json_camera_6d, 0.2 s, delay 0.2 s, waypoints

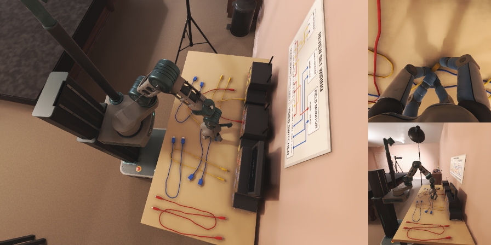R 151 66 1087, 9 36 93, -69 69 -20, 3, tips 0 -11 158, 45 0 158, 0 11 157, 7 0 143. Base. Camera 1064, -10 -37 -92
{"arm": {"position": [0.151, 0.066, 1.087], "rotation": [0.714, 0.628, -0.310, -0.695, 0.690, -0.203], "gripper": 0.003, "thumb": [0.000, -0.011, 0.158], "index": [0.045, 0.000, 0.158], "middle": [0.000, 0.011, 0.157], "ring": [0.007, 0.000, 0.143]}, "base": [0.000, 0.000, 0.000]}

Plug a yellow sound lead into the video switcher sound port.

{"arm": {"position": [0.149, 0.056, 1.063], "rotation": [0.717, 0.626, -0.306, -0.692, 0.691, -0.206], "gripper": 0.000, "thumb": [0.000, -0.007, 0.156], "index": [0.045, 0.000, 0.158], "middle": [0.000, 0.005, 0.155], "ring": [0.007, 0.000, 0.143]}, "base": [0.000, 0.000, 0.000]}
